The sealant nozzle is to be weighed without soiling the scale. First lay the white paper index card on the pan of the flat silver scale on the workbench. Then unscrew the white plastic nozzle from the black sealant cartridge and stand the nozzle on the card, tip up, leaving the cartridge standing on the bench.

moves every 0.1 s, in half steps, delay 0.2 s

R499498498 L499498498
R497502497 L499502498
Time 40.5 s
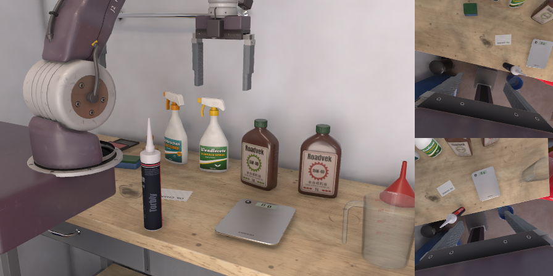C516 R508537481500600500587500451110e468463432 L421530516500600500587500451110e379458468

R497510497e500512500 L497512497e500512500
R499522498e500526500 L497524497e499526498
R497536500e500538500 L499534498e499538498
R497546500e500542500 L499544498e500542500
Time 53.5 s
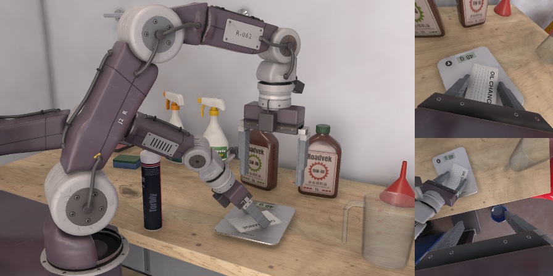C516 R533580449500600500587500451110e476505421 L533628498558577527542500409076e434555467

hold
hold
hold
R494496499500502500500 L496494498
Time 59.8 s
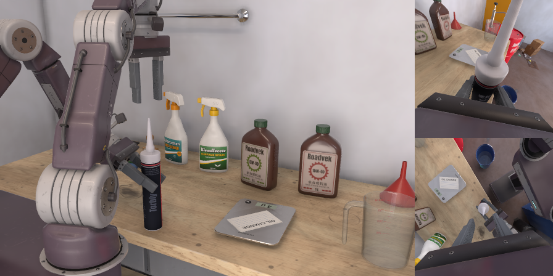C516 R463549499500600499423499436050e453507442 L469604497579557479474500403048e393511485

R497510497500536500500
R499508498500536500500
R500510497500536500500
R500510497502534499500
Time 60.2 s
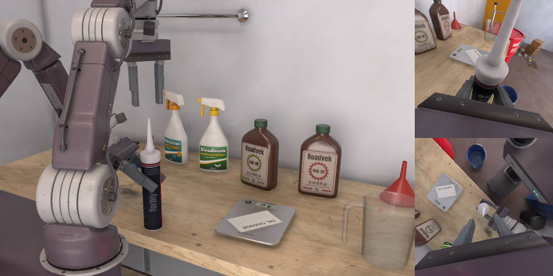C516 R463551499500600500410500457050e453506440 L469604497579557479474500403048e393511485

R500512497502534499500 L499496498
R499528498500530500500
R499550498500526500500
R499572498
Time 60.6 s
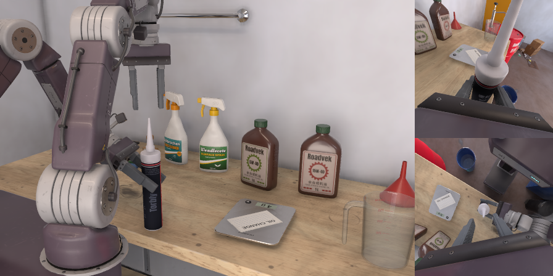C516 R464554499500600500402500481050e453505439 L469604497579557479474500403048e393511485

R499582498
R497570497500500500500
R499548496
R499522496
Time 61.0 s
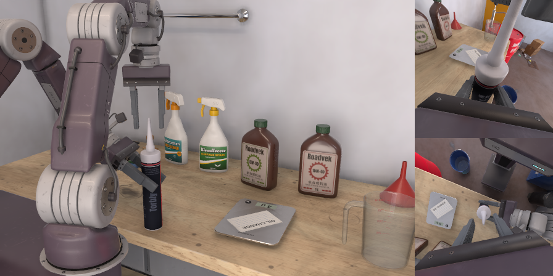C516 R464570499500600499401500490050e452504437 L469604497579557479474500403048e393511485

R499506498503500500500
R499498498
hold
hold
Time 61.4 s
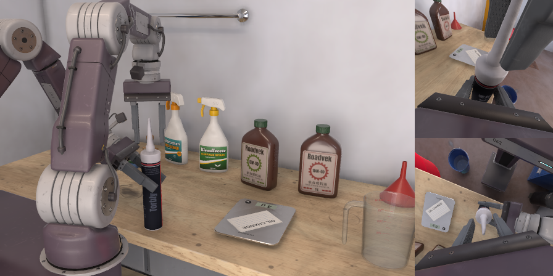C516 R464575499500600500400500490050e452503436 L469604497579557479474500403048e393511485

hold
R499508498500500500492
R499518498500500500484
R500522500
R500520500
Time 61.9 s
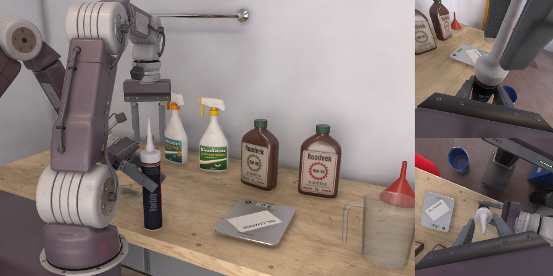C516 R464576499500600500400500490046e452504436 L469604497579557479474500403048e393511485

R499512498
hold
hold
R499498498500500500466
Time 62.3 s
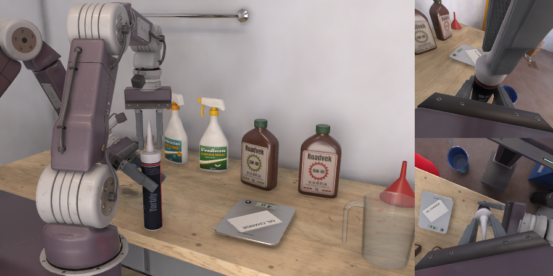C516 R464580499500600500400500490034e452504437 L469604497579557479474500403048e393511485

hold
hold
hold
hold
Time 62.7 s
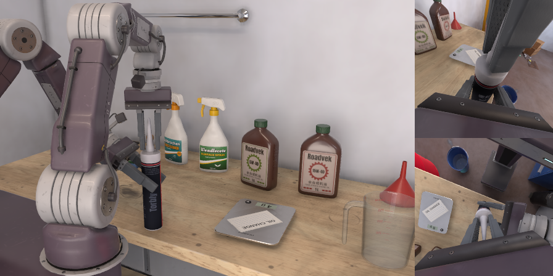C516 R464580499500600500400500490022e452504437 L469604497579557479474500403048e393511485

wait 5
R500500497500480500500
R500500497500458500500
R499498496500428500500
R497498497502404499500
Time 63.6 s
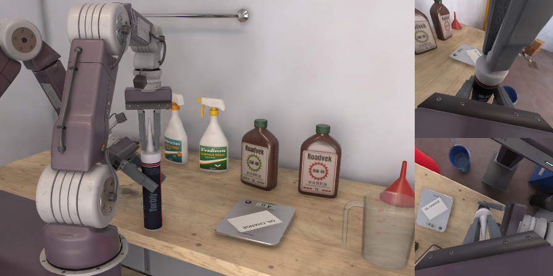C516 R464580499499600500403499476021e452504437 L469604497579557479475500403048e393511485

R499498498502392499500
R499498498500390500500
R500498497500392500500
R500498497500392500500
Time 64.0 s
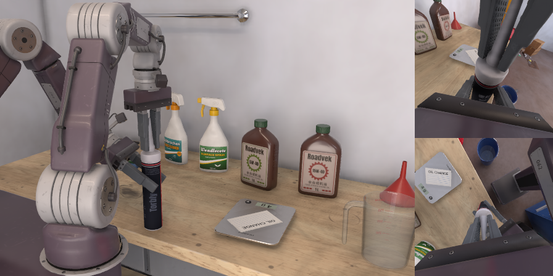C516 R464579499500600500444500417021e452504437 L469604497579557479474500403048e393511485

R500498497500392500500
R499498498500392500500
R499498498500392500500
R499498498500390500500
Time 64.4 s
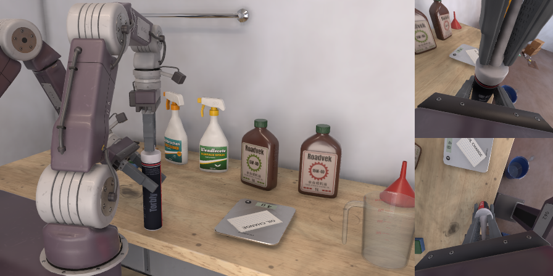C516 R464579499500600500519500402021e452504437 L469604497579558479474500403048e393511485

R499498498500390500500
R499498498500392500500
R499498498500392500500
R499498498500390500500
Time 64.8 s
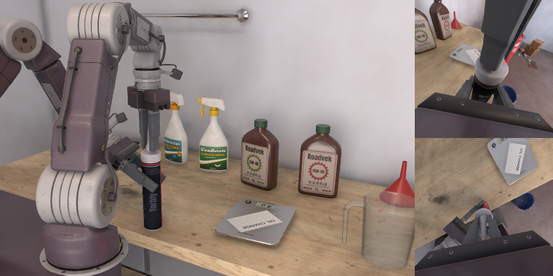C516 R464579499500600500583500445021e452504437 L469604497579557479474499403048e393511485

R499498498500390500500
R499498498500392500500
R499498498500392500500
R499498498500392500500
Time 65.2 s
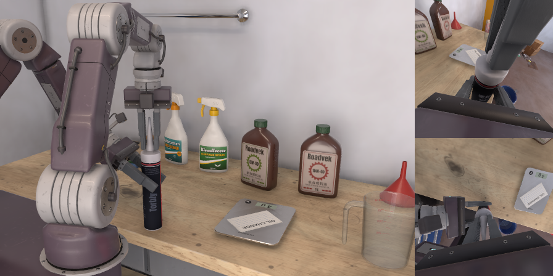C516 R464579499500600500598500521021e452504437 L469604497579557478474499403048e393511486

R499498498500392500500
R499498498500390500500
R499498498500390500500
R499498498500392500500
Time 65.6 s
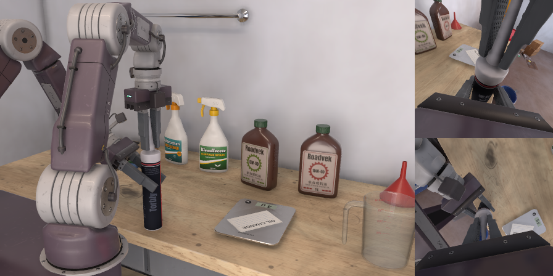C516 R464579499500600500554500584021e452504437 L469603497579557478474499403048e393511486

R499498498500392500500
R497498497500392500500
R497498497500390500500
R499498498500390500500
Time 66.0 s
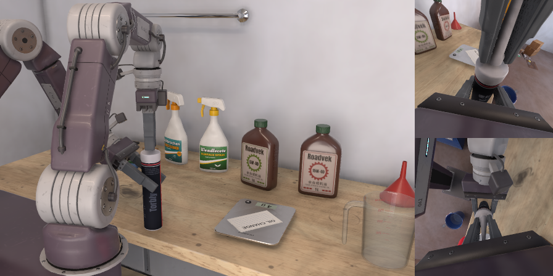C516 R464579499500600500478500598021e452504437 L469604497579557478474500403048e393511486

R500498497500392500500
R500500497500400500511
R500500497500436500500
R497498497500474500500
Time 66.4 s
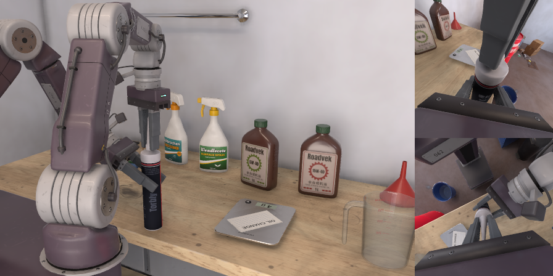C516 R464579499500600500416500554023e452504437 L469604497579557479474500403048e393511485

hold
R499498498500508500500
R499498498500546500500
R499498498500586500500
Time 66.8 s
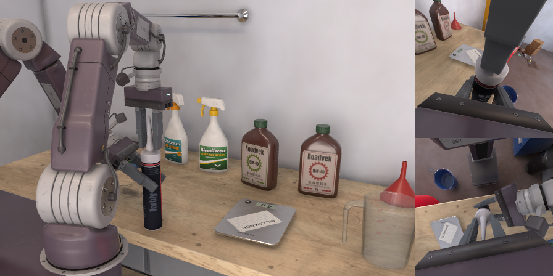C516 R464579499500600500411500546032e452504437 L469604497579557479474500403048e393511485

R500498497502606499500
R500500497502608499500
R497498497500608500500
R497498497500610500500
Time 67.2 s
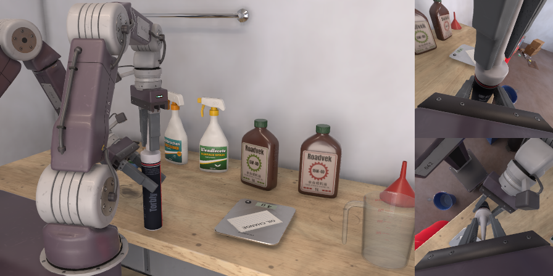C516 R464579499500600500461500592032e452504436 L469604497579557479474500403048e393511485

R499498498500610500500
R499498498500610500500
R499498498500610500500
R499498498500610500500
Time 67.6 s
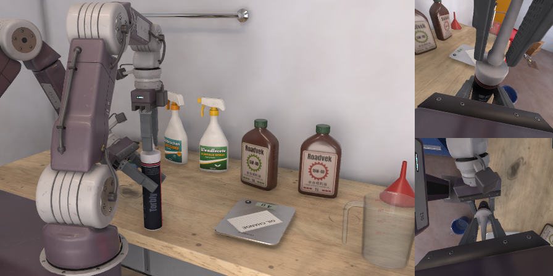C516 R464579499500600500539500592032e452504436 L469604497579557479474500403048e393511485

R499498498500610500500
R499500498500608500500
R497500497500608500500
R497498497500610500500
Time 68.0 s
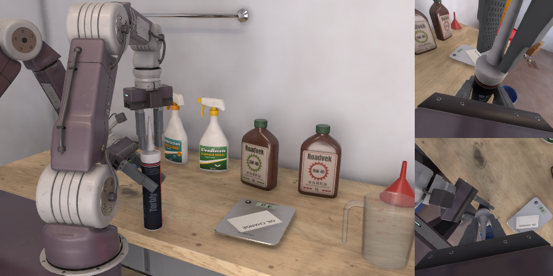C516 R464579499500600500593500537032e452504436 L469604497579557479474500403048e393511485

R499498498500610500500
R499498498500610500500
R500498497500610500500
R500498497500610500500
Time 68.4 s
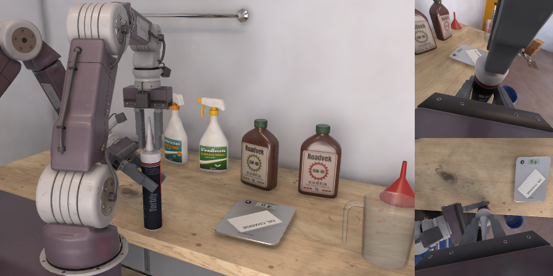C516 R464579499500600500591500459032e452504437 L469604497579557479474500403048e393511485

R497498497500610500500
R497500497500608500500
R497500497500608500500
R499498498500602500500
